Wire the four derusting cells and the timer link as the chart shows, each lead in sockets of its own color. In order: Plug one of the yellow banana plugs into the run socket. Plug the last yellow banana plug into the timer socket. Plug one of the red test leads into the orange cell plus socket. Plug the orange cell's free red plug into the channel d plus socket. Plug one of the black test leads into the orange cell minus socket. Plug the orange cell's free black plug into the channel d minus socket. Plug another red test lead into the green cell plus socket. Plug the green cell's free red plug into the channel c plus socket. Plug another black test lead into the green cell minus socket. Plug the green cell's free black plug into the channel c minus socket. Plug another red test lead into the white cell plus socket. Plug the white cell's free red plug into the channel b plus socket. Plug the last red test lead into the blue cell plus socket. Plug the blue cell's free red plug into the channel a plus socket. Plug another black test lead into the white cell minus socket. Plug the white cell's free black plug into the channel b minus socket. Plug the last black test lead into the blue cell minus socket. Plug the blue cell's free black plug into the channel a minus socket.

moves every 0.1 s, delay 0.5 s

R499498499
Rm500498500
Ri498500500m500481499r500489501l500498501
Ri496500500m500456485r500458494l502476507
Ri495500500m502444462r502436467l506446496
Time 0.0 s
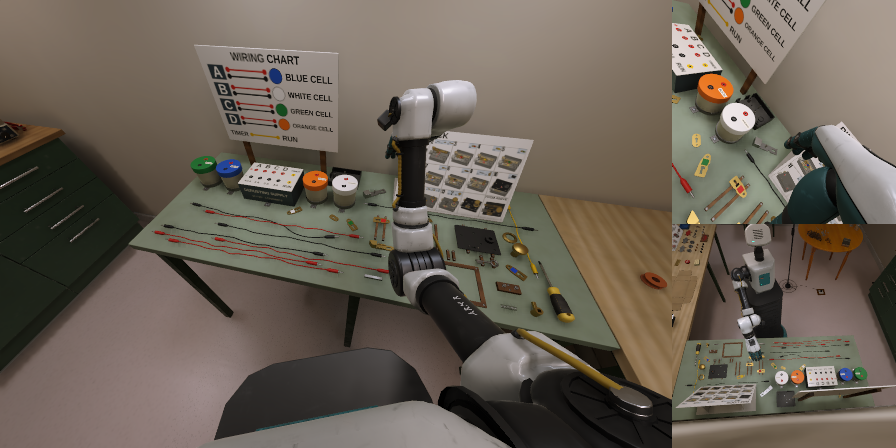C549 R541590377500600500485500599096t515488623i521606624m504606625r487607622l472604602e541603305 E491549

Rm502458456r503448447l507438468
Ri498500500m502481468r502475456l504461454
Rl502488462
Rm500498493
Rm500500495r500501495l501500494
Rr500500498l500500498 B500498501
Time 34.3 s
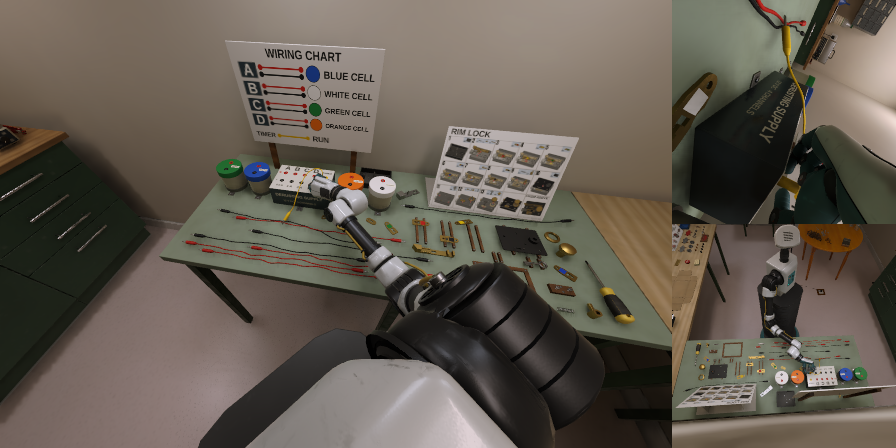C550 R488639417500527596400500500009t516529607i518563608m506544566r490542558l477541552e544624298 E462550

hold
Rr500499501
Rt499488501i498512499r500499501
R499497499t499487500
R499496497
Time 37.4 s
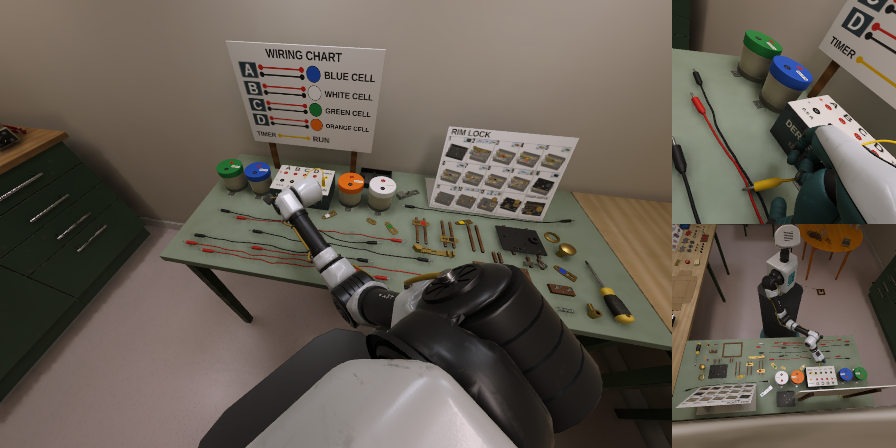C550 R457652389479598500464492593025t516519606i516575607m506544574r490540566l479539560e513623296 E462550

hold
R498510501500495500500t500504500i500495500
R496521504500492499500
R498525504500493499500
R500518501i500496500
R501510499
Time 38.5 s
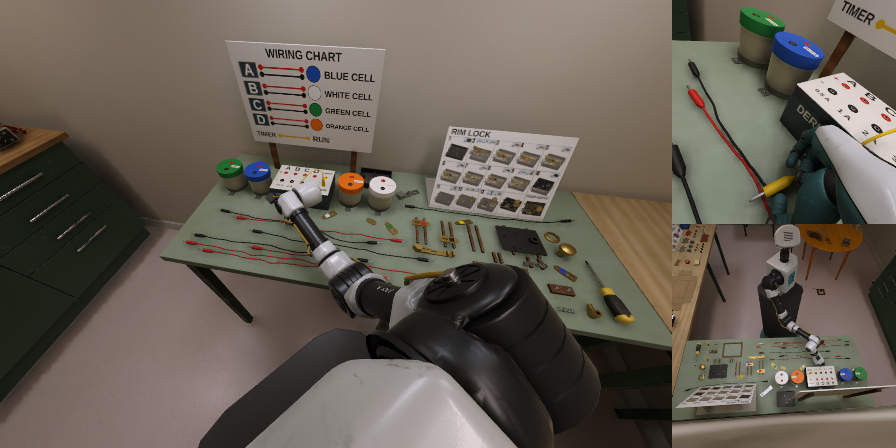C550 R455662390475596490465500594018t516523606i517570607m506544574r490540566l479539560e512621300 E462550

R500498499l500500501
Rt500499501
hold
hold
R501497499
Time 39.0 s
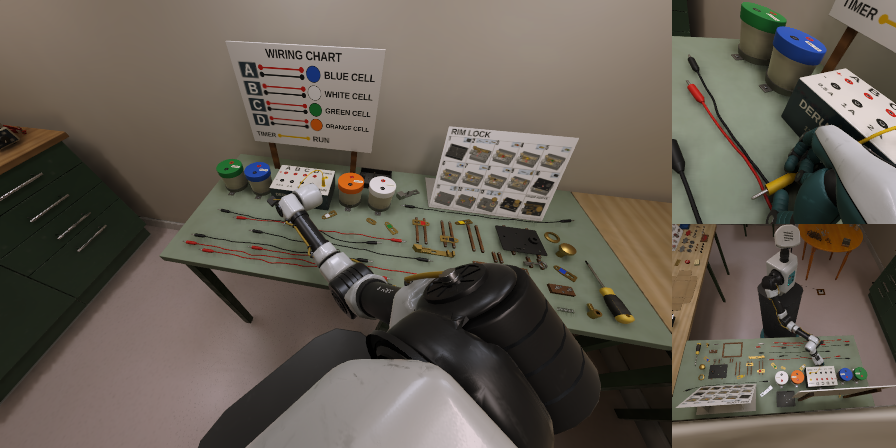C550 R455664390475596491465500594011t517527605i518564606m506543573r490540565l479539559e512621300 E462550

hold
R500498499
hold
hold
hold
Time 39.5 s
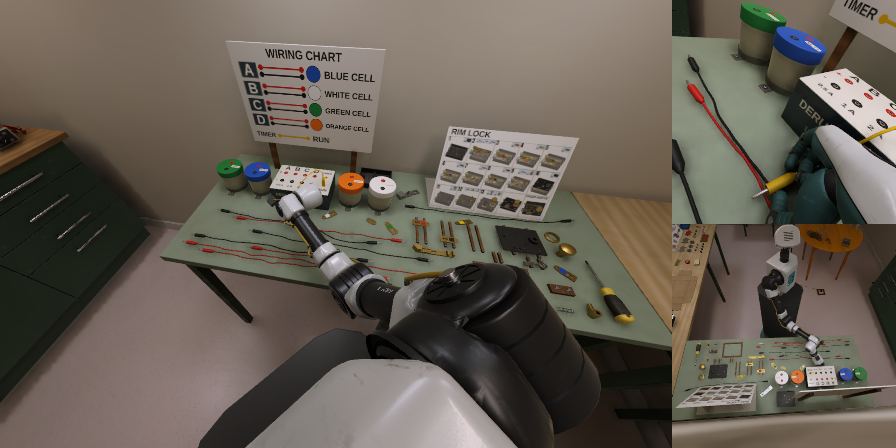C550 R455664390475596491465500594015t517526606i517568608m506543574r490540566l479539560e512621300 E462550

R499501500
R499503501
R499503500
R499500499
hold
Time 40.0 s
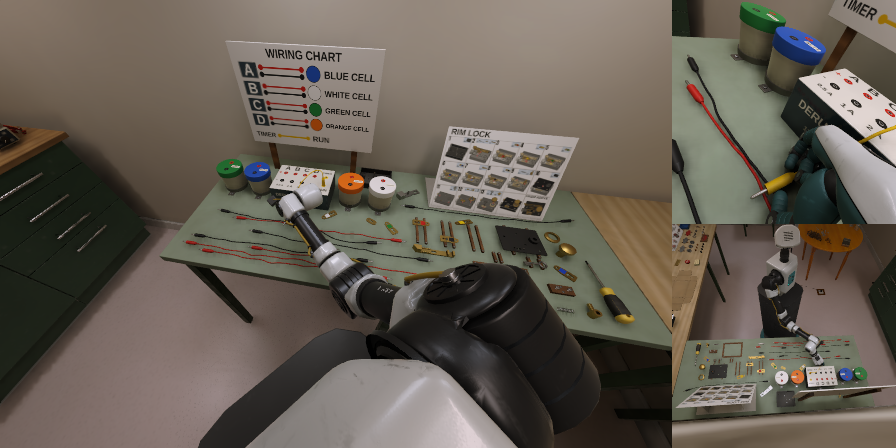C550 R456663390475596491465500594015t517526606i517568608m506543574r490540566l479539560e512621300 E462550

hold
Rt501505500i501495500
Ri500495500
Ri500495500
Ri500495500
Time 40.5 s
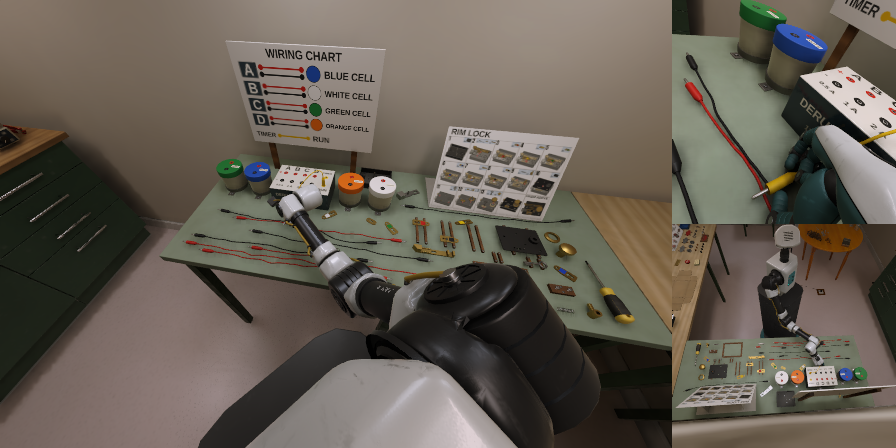C550 R455665391475596491465500594015t517526606i517568608m506543574r490540566l479539560e512621300 E462550

Rt500502500i501495500
Rt500502500i500500499
Rt500502499i501496498r500500499
Rt501509496i502490495m500500497r500500497l500500498
Rt502515492i503484492l501500497
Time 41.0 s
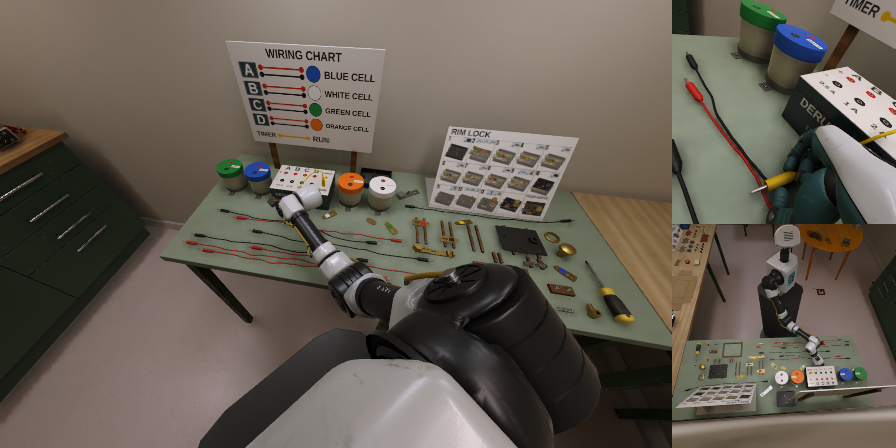C550 R455665391475596491465500594009t518530607i518563608m506543574r490540566l479539560e511621300 E462550

Rt502516491i503484491m500500497r500500497
R500497499t502514493m500500497r500500497l501501497
R499494499i503486493m500500497r500500497
R499491499t502513494m500500497r500500497l500500498
R499487498t502514493i503485492m500500497r500500497l500500498
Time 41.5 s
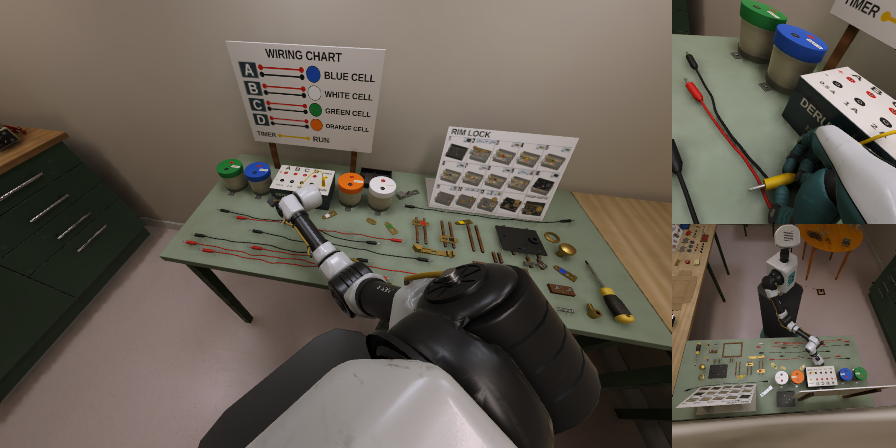C550 R455665391475596491465500594004t517532606i519559607m507543574r490540565l478539559e511621300 E462550

R499486498t501515492i503484491m500500497l500500498
R498485498
R498485498t502516491m500500497r500501498l500501498
R498489498
hold
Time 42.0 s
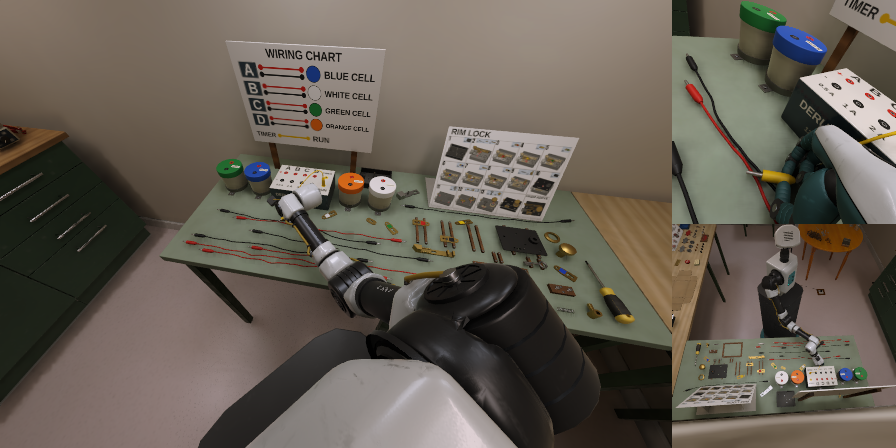C550 R455664391475596491465500594000t518536605i519556607m507544569r490540560l479540555e511621301 E462550

Ri503484489m500501498r499502499l500501499
R500498499
hold
hold
hold
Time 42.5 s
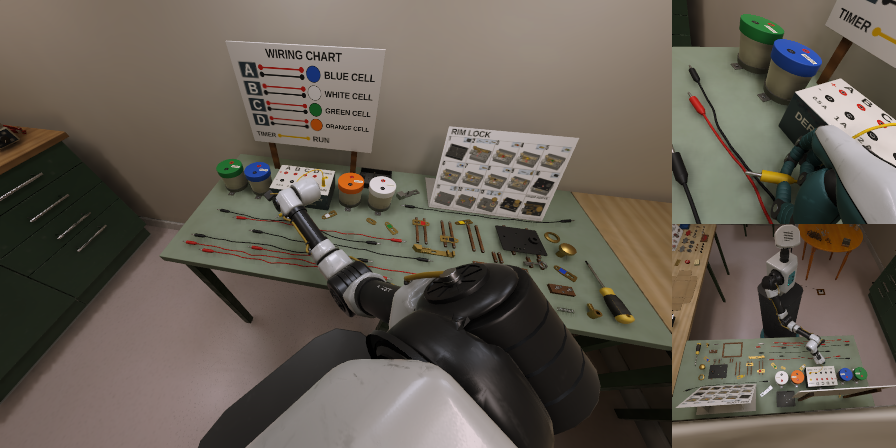C550 R454658391475596491465500594000t517536605i519555608m507544564r490540557l478541552e511620301 E462550

R500490499
R500481499
R500471500504496499500
R502470501508491496500
R503473504514485493500
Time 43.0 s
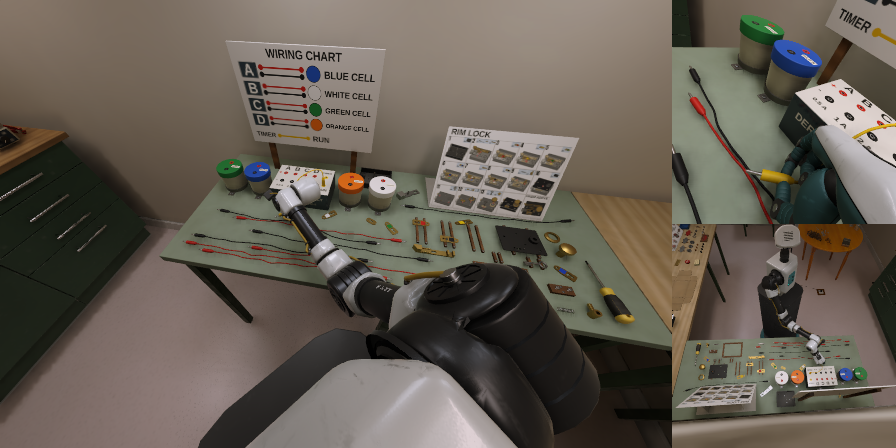C550 R454658391475596491465500594000t518536605i519555608m507545562r490542556l478542551e511620301 E462550

R505478508519481490500
R508477512524478487500
R512473517528475485500
R516470521530475484500
R518470523530475483500
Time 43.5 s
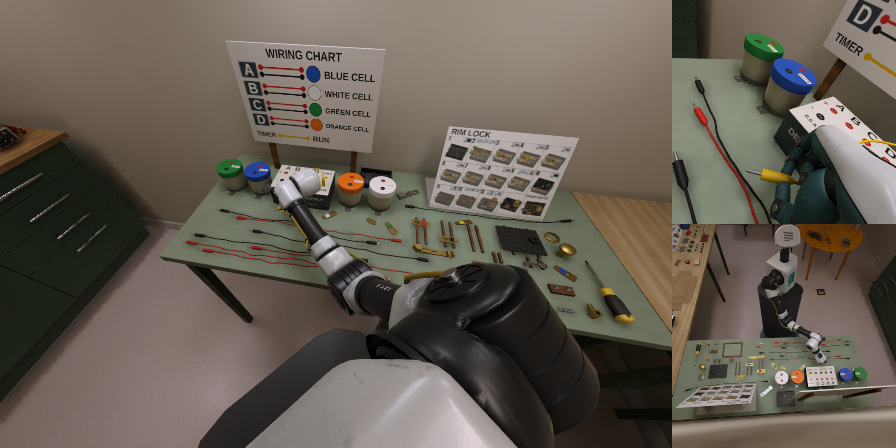C550 R455648391478597495459495591000t518536606i519555608m507545562r490542556l478542551e511620301 E462550

R520470525531476481500
R521471526532477480500
R523472527533479480500
R525474527533481480500
R528479527532484481500
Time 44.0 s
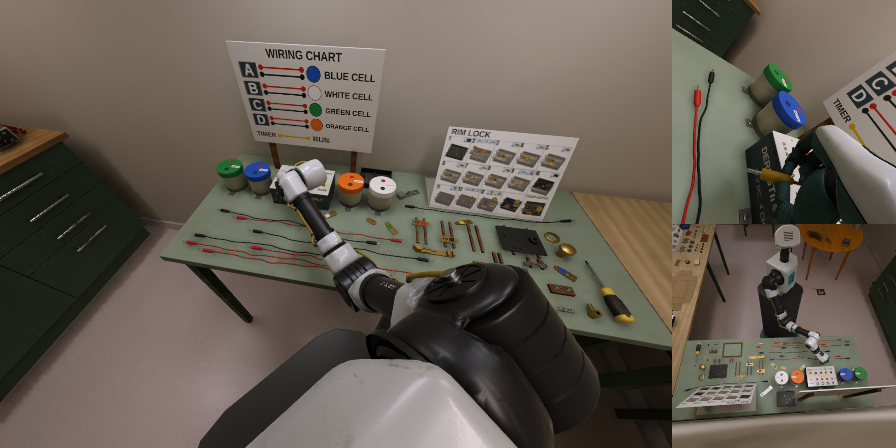C550 R461637401495595532425476562000t518536606i519555608m507545562r490542556l478542551e514620303 E462550

R531483527531486482500
R535491526528489486500
R536497523523492490500
R535502518517495493500
R529502511512497495500
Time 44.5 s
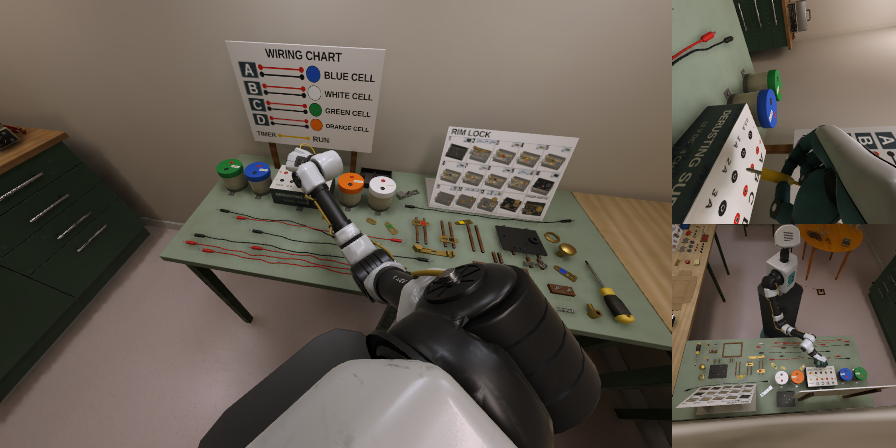C550 R472623416504566575403483519000t518536606i519555608m507545562r490542556l478542551e524619308 E462550

R518502505507499497500
hold
hold
hold
hold
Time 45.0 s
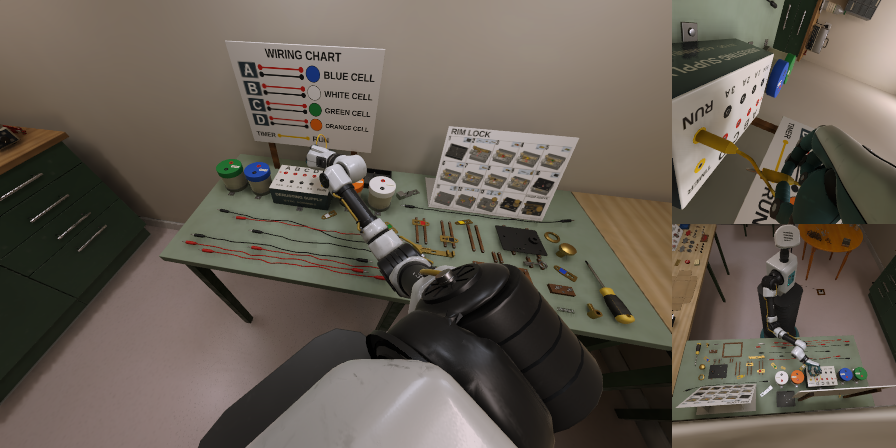C550 R488620428501532595400499501000t518536606i519555608m507545562r490542556l478542551e540617310 E462550

hold
hold
hold
hold
hold
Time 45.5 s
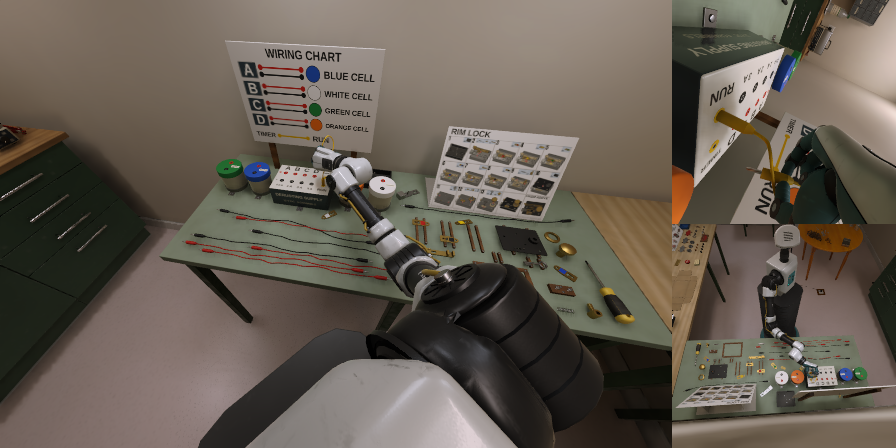C550 R491621429501528596400500501000t518536606i519555608m507545562r490542556l478542551e544616310 E462550

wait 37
R500504499498499503500
R500510499497499507500
R501515500495500509500
R501516500495500509500
R500516500497500506500
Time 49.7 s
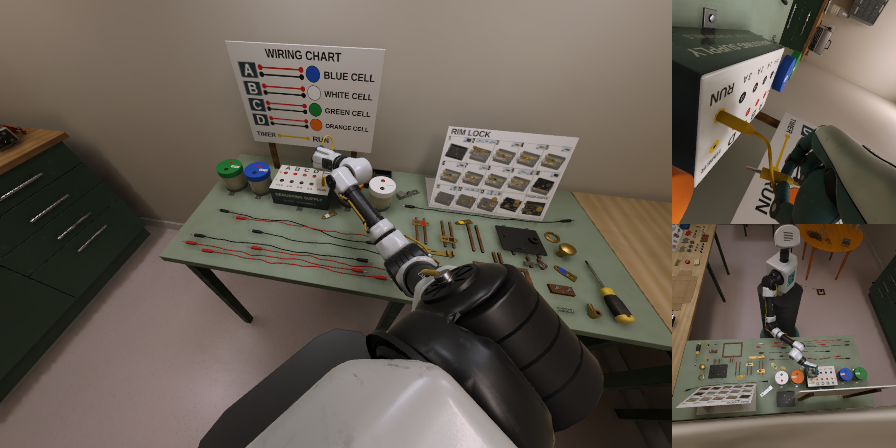C550 R491621429501528596400500501000t518536606i519555608m507545562r490542556l478542551e544616310 E462550

R500516499499500503500
R499514498
R500510498
hold
R500500498
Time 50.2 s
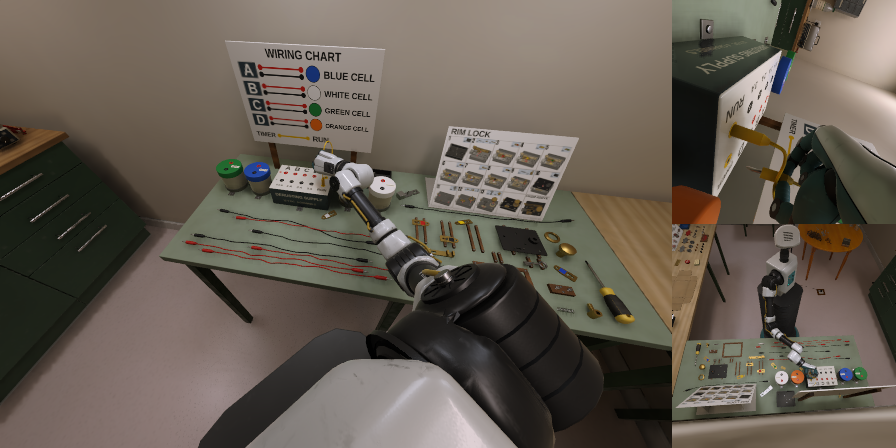C550 R491627429497534594401489500000t518536606i519555608m507545562r490542556l478542551e545616310 E462550

hold
hold
hold
hold
R500501498
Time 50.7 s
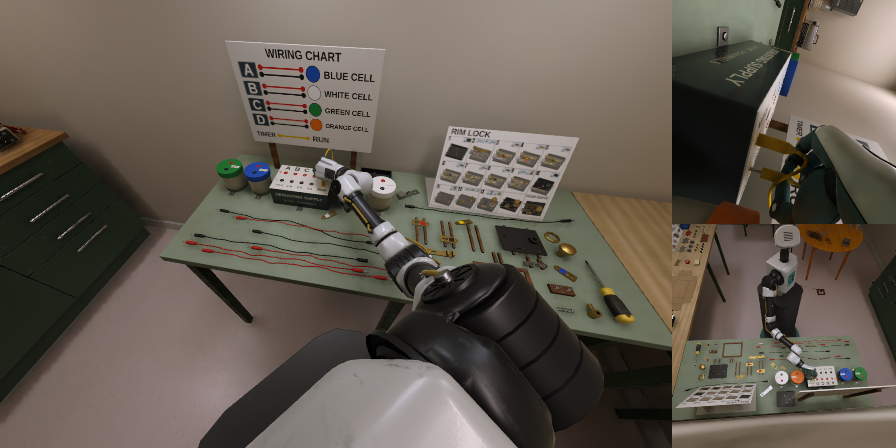C550 R491633430496534594401488501000t518536605i519555608m507545562r490542556l478542551e544617310 E462550

R500503498
R500507497
R500509497
R500508498
hold
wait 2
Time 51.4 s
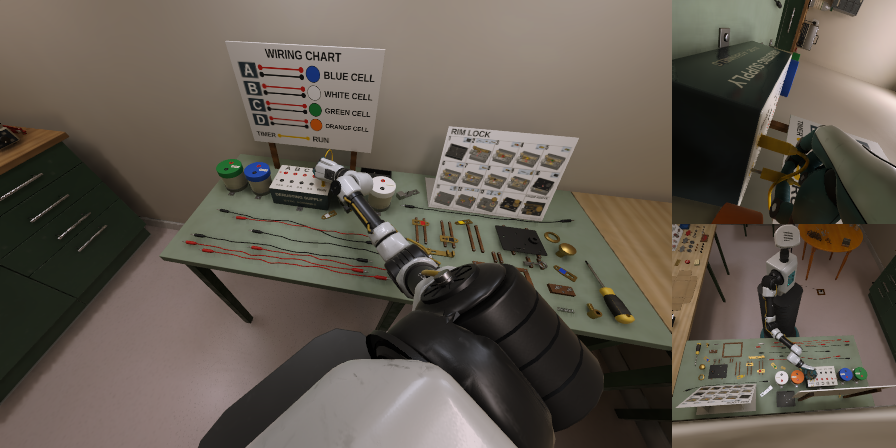C550 R491634430496534594401487500000t518536606i519555608m507545562r490542556l478542551e544617310 E462550

hold
hold
R500500498t503515492i503485491m500500501r500501500
Rt502509496i502491495m500499504r500500503l501499502
Rt502500500i500501499m500499509r500499504l500499503
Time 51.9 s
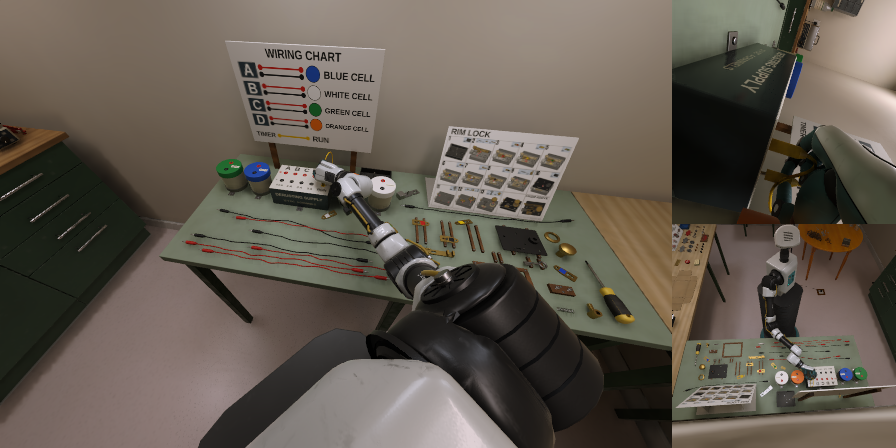C550 R491636429496534594401487500000t516536605i519555608m507545562r490542556l478542551e544617309 E462550

R500499499t502496501i499506500m500500508r500498508l500499505
R500498499i499506499m499500507r500499504l500499504
R499495499t501496501i499505500m499500507
R498489498503500497500i499502500m499501505r500500502l500500502
R498485498505500493500t500499500m500500503r500499503
R498482497506500491500t500501500i500499500m500500499l500500502
R499482497505500491500r500500502
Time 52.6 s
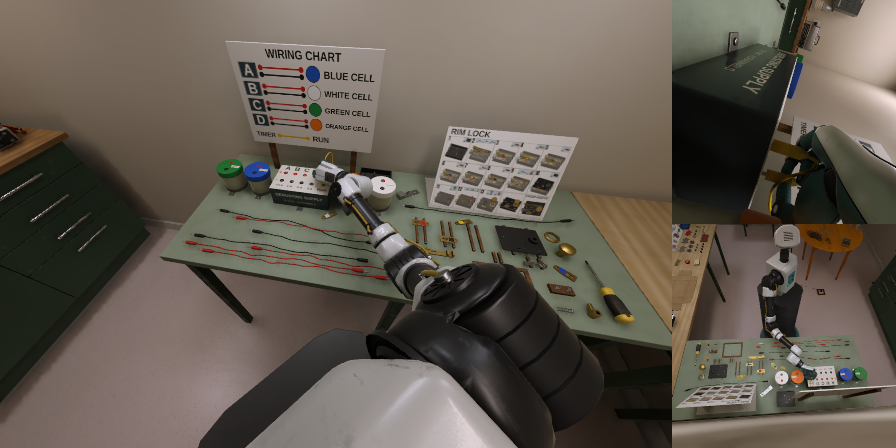C550 R491637429496534594401488500001t517535606i519558608m507543570r490541560l478541554e544617310 E462550

R499487497503500494500
Rl501499501
hold
R500498499
hold
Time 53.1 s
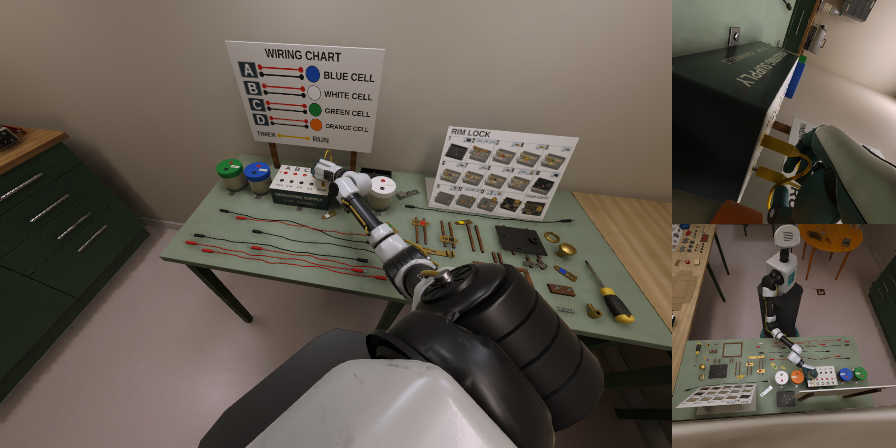C550 R491633429498530595400494500007t518531607i518563608m506543576r490540565l478540558e543618309 E462550

Rt500504500i501495500
hold
Ri501495500
Ri500495500
Ri500495500
Rt499496500i500495500
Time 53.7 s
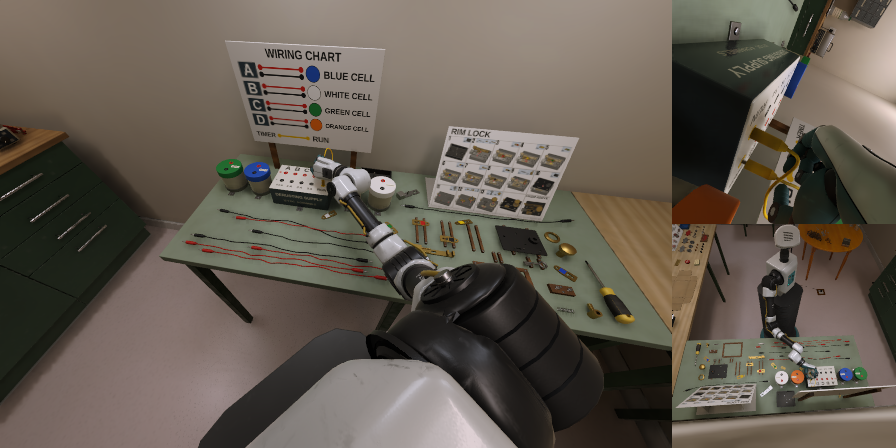C550 R491630429500528596400500500005t518533607i518562608m506543575r490540566l479539559e543618309 E462550

Rt500501498i501497498
Rt501511493i502489492m500500498r500500498l500500498
R500501498t500504500i501495499m500501500r500500499l501500500
R500507498t499499502i499500501r500499500l500500501
R500513497t501510495i501491494m500500499r500500499l501500500
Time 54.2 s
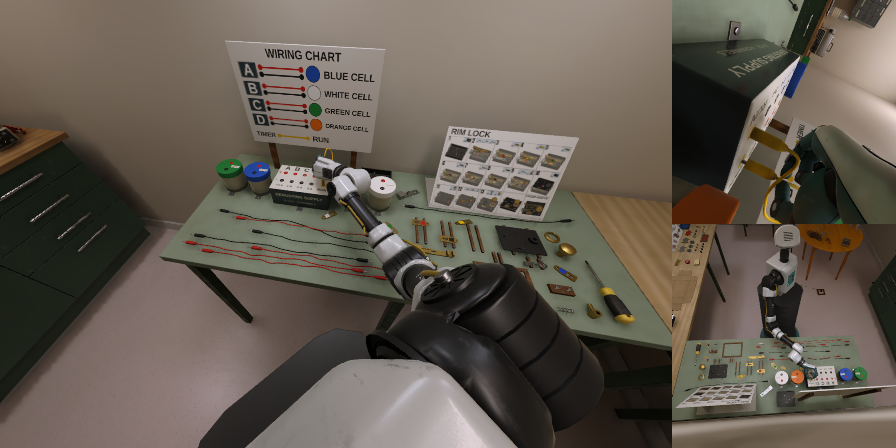C550 R491630429500528596400500500000t518537607i519554608m506543574r490540566l479539559e543618309 E462550

R500518497t504522486i504481485m500500497r500500497l500500498
R500519497499500499500t506528478i507476477
Rm500500497r500500497l501500497
R500508498i507475476m500500497r500500497
R500500499m500500497l501501498
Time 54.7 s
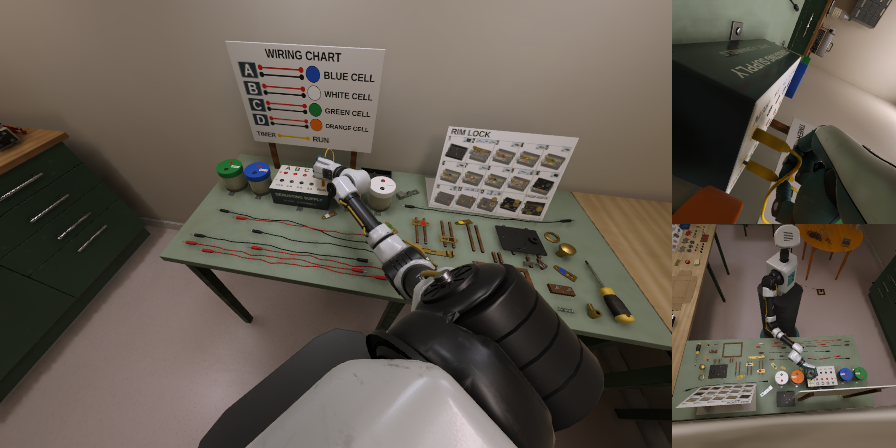C550 R491631429500527596400500500000t517538606i519551608m506544574r490540566l479539559e543618309 E462550

R500495500t506527477i507474476m500500497r500500497l500500498
Rm500500497l500500498
Rm500500497r500501497l500500498
Rt506527477m500500497l500501498
Rt506526478i507475477m500500497r500501498l500501498
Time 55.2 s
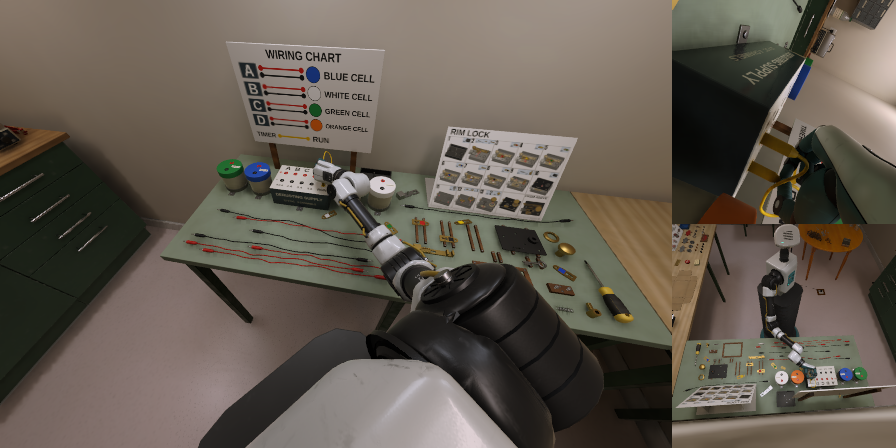C550 R491633430500526596400500500000t516540606i519551608m506544569r490540561l479539556e542618309 E462550

Rt505523482i506478481m500500497r500501498l500501498
Rt504519486i505481485r500501497l500501498
R499497499t503515490i504484489m500501498
R499496499t503514491i503485490r499501499l500501499
Rr499502500
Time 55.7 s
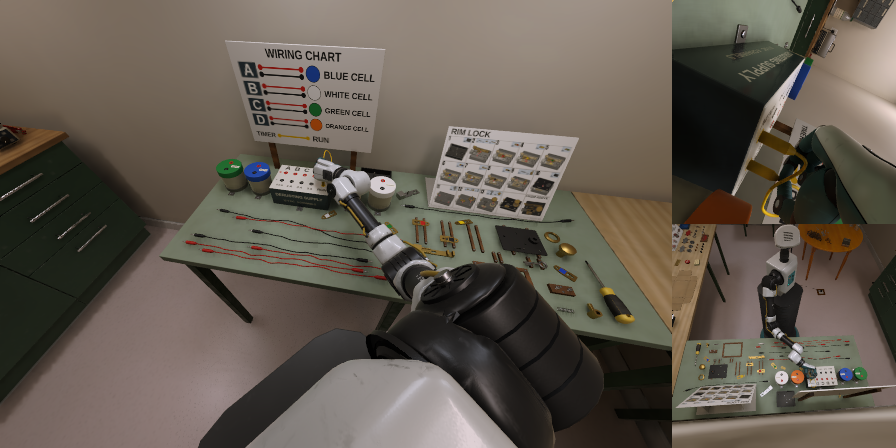C550 R491632429500528596400500500000t517540606i519551608m506544565r490541558l479540553e542618309 E462550

hold
Rm500500501
Rl500500501
Rt503518488i503483487
Rt503515490i503487489m500500501r500500501
R498496499t501503498i500501496m500499505r500498504l501499504
Rt500486499i498518499m500497508r500498508l501498506
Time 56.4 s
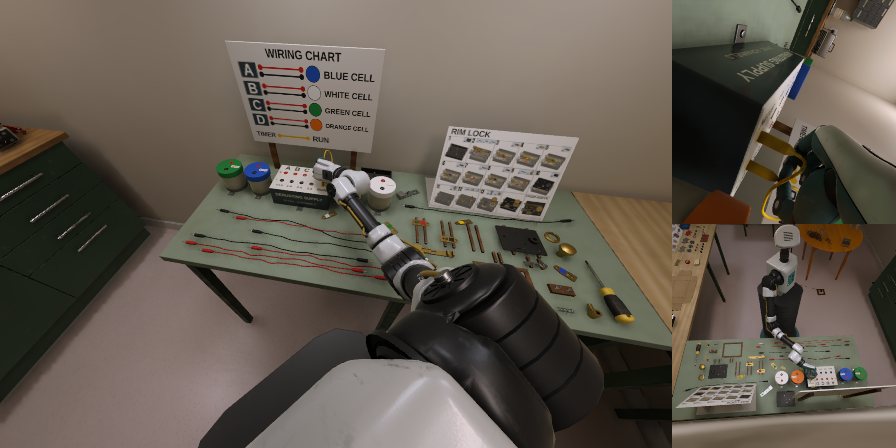C550 R490632429500528596400500500000t517539607i519551608m506545562r490543555l478542550e542618309 E462550

R498495499t500481500i497524500m500499509r500498508l501498507
R499495496t499480501i497522501
R499497493t499489501i498510500m500501505r500499503l501499503
R500496488t500496500r500500502
R500493484
R500489477r500500501
R500485470501500499500
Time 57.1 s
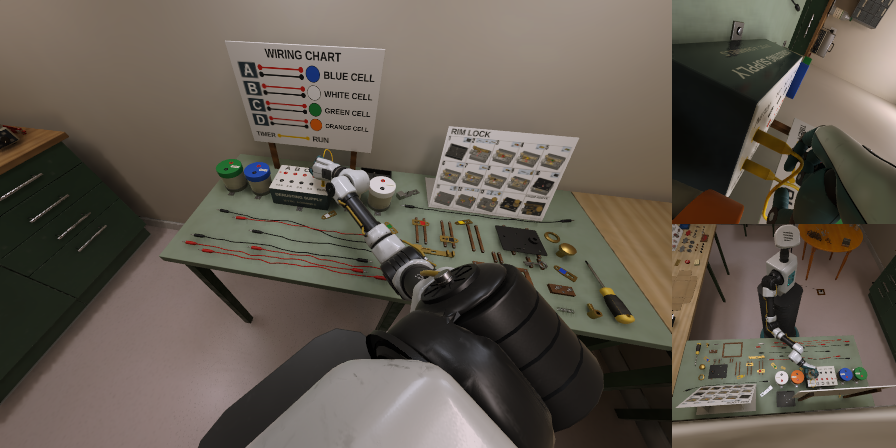C550 R490631429500527596400500500016t517525606i517569608m506543571r490541564l478540557e542618309 E462550

R503478476499499500500
R508470496493498505500
R516466517489496504500
R525471530488495498500
R531477531490493492500
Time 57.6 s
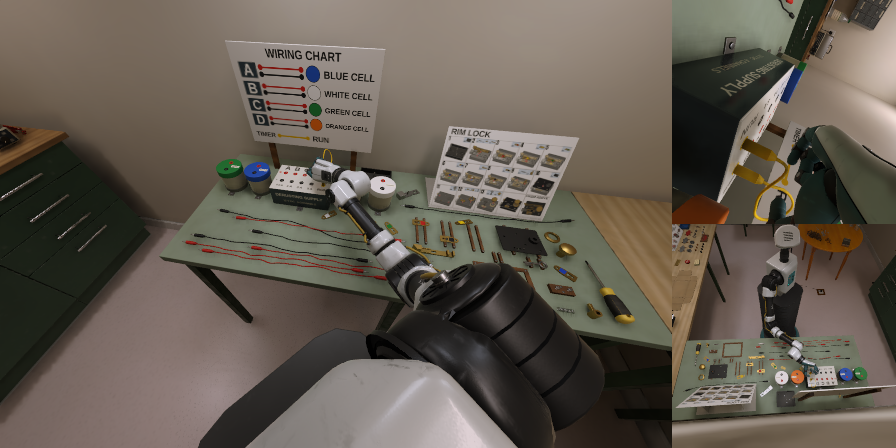C550 R490628422500528596400500500026t517519606i516575607m506544575r490540566l479539559e545620305 E462550

R530481526493493492500
R522485516495495494500
R511491507
R503495501499499499500
hold
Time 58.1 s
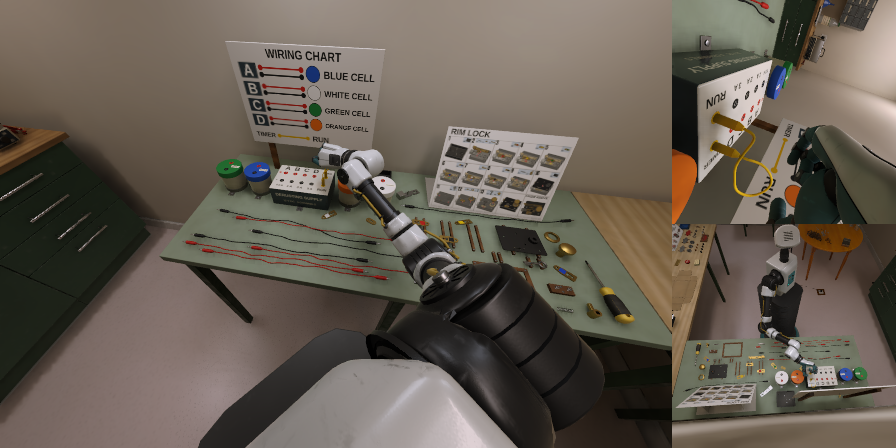C550 R497616426495540592400500495026t517519606i516575607m506544575r490540566l479539559e554613311 E462550

hold
B501501500
B506506500
B516514500
B527524500
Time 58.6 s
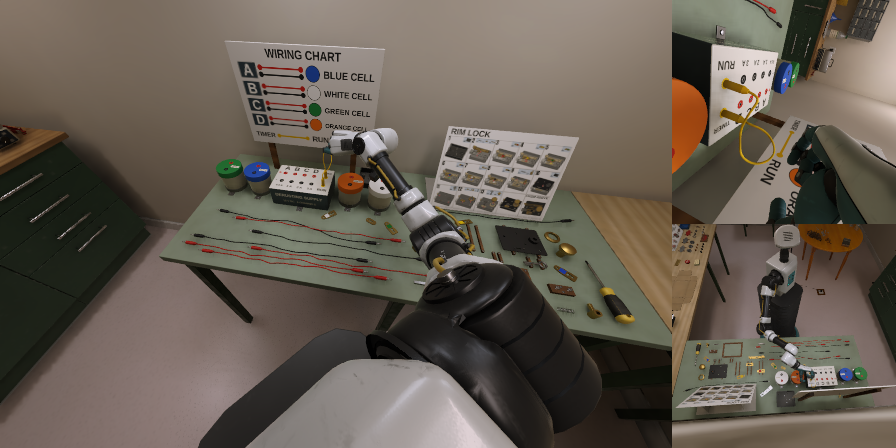C550 R504612432492546589401506488026t517519606i516575607m506544575r490540566l479539559e557603320 E462550

B536532500
R493500501 B541537500
B540537500
B537534500
B529526499
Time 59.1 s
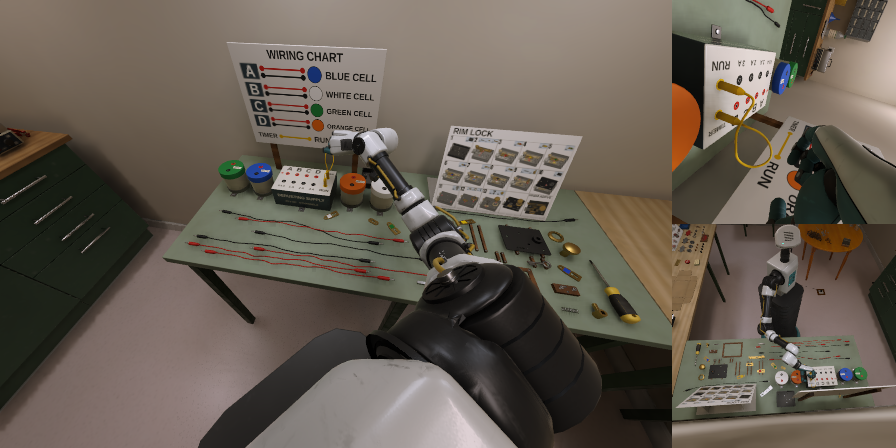C550 R503612432492545589401505488026t517519606i516575607m506544575r490540566l479539559e556603320 E462550

B518516499
B508507500
hold
hold
hold
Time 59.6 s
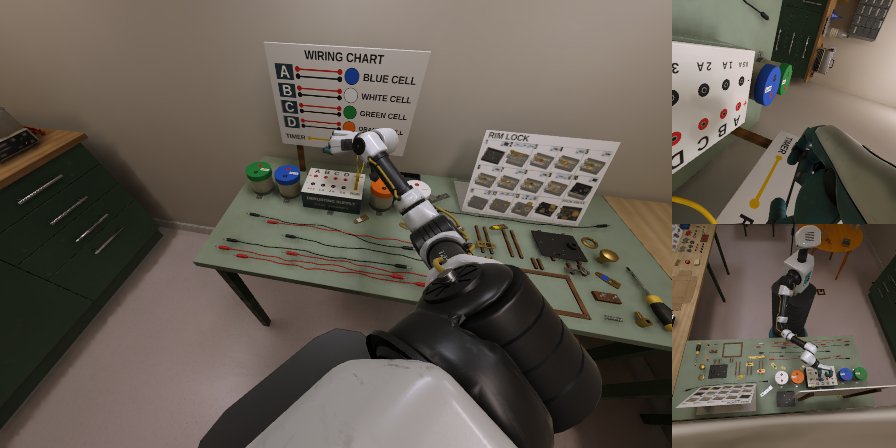C550 R505612432492546589401506488026t517519606i516575607m506544575r490540566l479539559e562603319 E462550

hold
hold
hold
hold
hold
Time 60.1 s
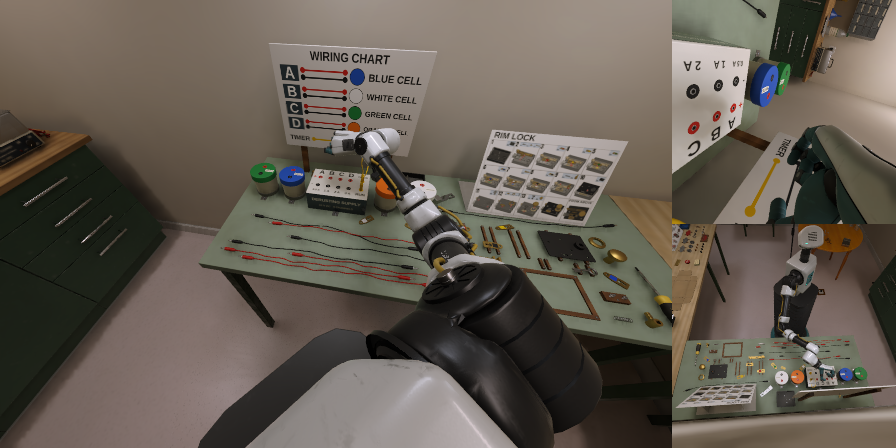C550 R505612432492545589401505488026t517519606i516575607m506544575r490540566l479539559e558602320 E462550

hold
hold
R500498498
R504500493496498498500
R511502488490497496500
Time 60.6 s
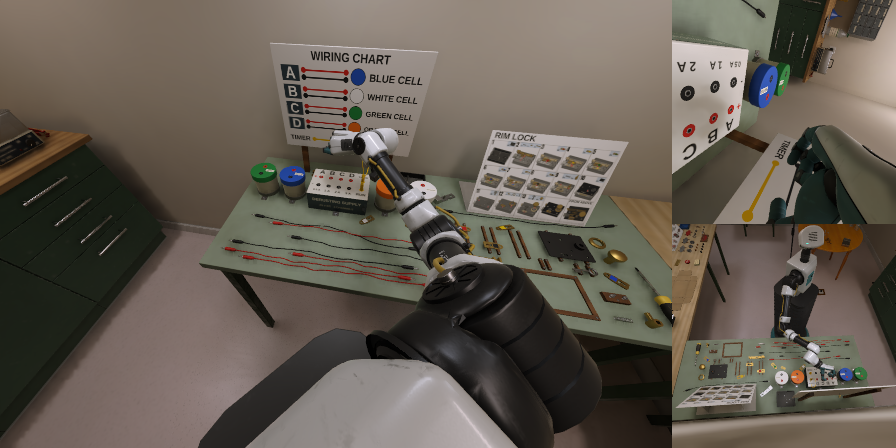C550 R504612432492545589401506488026t517519606i516575607m506544575r490540566l479539559e558603320 E462550

R519504482485495494500
R524506476481494492500
R530509470478492491500
R534510465475491490500
R540512460473491489500
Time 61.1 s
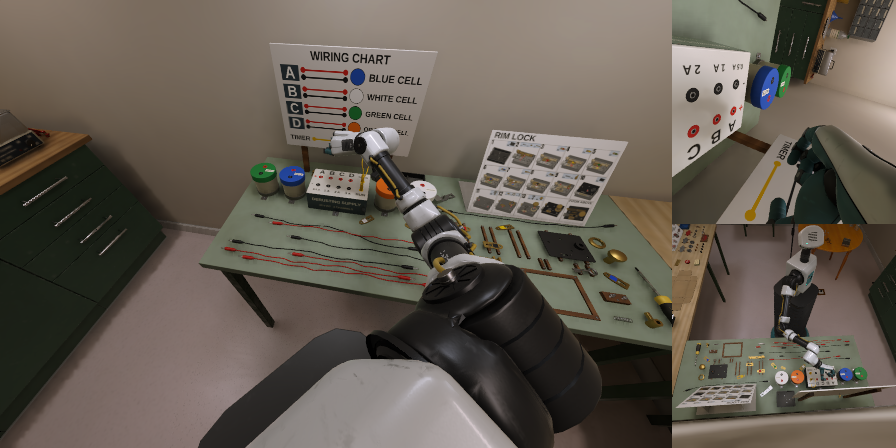C550 R505613431492548587401507487026t517519606i516575607m506544575r490540566l479539559e559602320 E462550

R544514456472491488500
R548516454473491488500
R548517455474491489500
R549518455475492489500
R549519455475493489500
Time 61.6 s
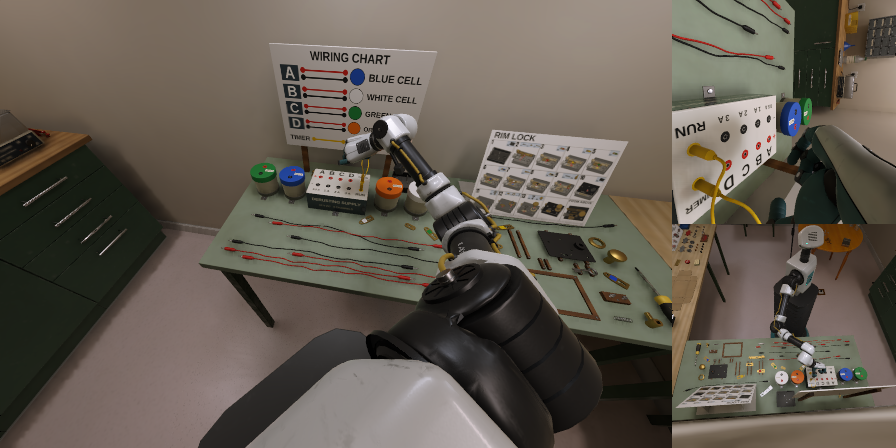C550 R518619417492575565405513472026t517519606i516575607m506544575r490540566l479539559e569594321 E462550

R549519454475493490500
R548518455476494492500
R546517457478495493500
R543515460480497494500
R538513465483498495500
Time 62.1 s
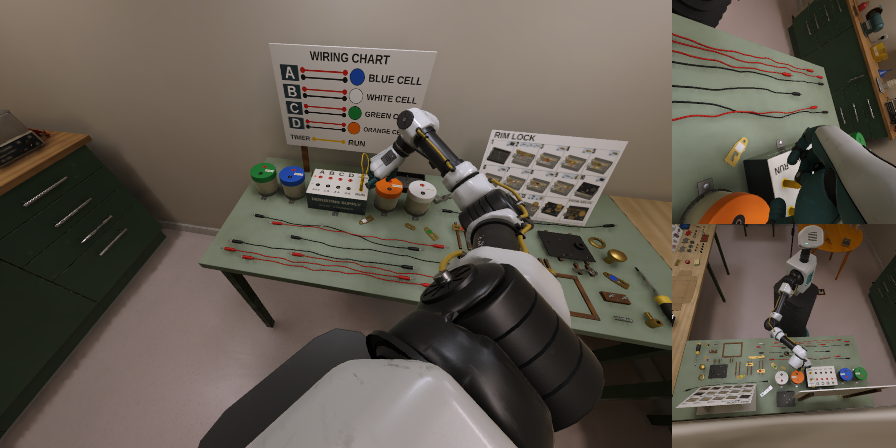C550 R541628395501596528413515453026t517519606i516575607m506544575r490540566l479539559e579584320 E462550

R532511470486498496500
R526508474488499496500
R519506479491499497500
R512502487494500498500
hold
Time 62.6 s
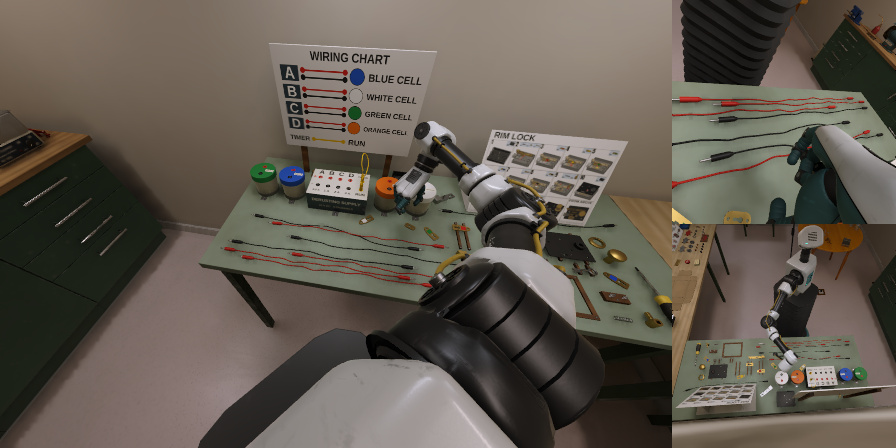C550 R563637375512599493419505442026t517519606i516575607m506544575r490540566l479539559e584581317 E462550

hold
hold
hold
hold
R499499497
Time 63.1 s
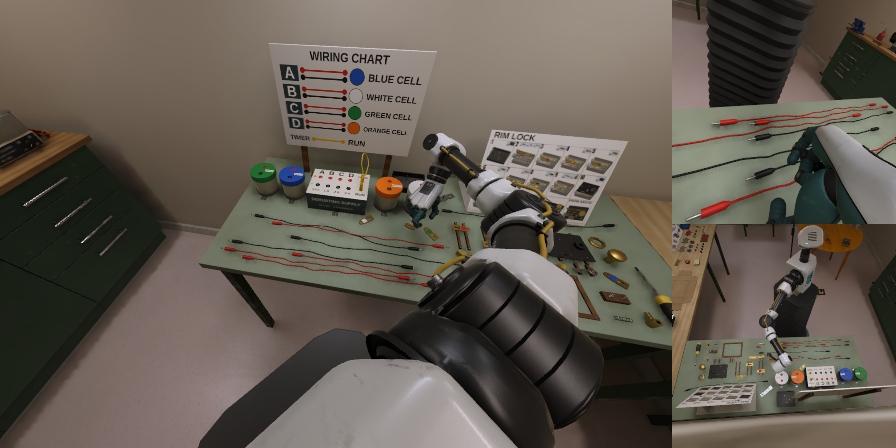C550 R574641365516596478420500440026t517519606i516575607m506544575r490540566l479539559e586580316 E462550

hold
R499499497
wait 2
R506508496500502499500t499502500i500498500m500500499
R515518493500503499500t500510498i501491497m500500497r500500498l500501498
R524526488t500504499i501496499m500500499r500500499l500501500
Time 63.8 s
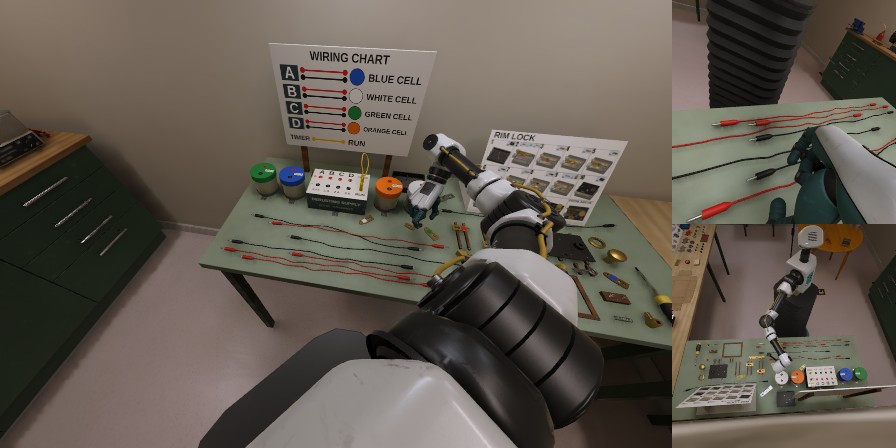C550 R574641365516596477420500440026t517519606i516575607m506544575r490540566l479539559e586581315 E462550

R529528485t501511497i502490497m500500498r500500498l500500498
R530529483t500498500i500499501m500500501r500500501l500500501
R527529484501500501500t501505499i501494499m500500498r500500498l500500499
R517525489t500494502i499506502m500500502r500500501l500500502
R506520494501500500500i499506502r500500501
R499515498
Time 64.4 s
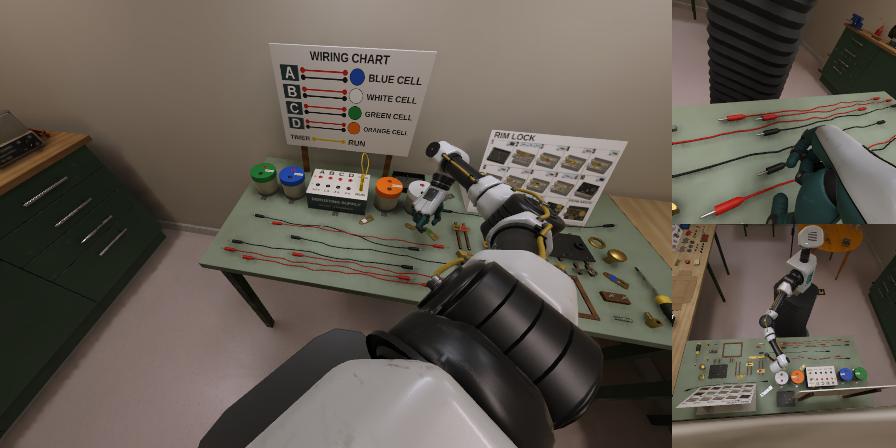C550 R579647363516596477418500443017t516525605i517569606m506544573r490540565l479540558e587582314 E462550

R498513499
R498509498
R498504498
R499500498
hold
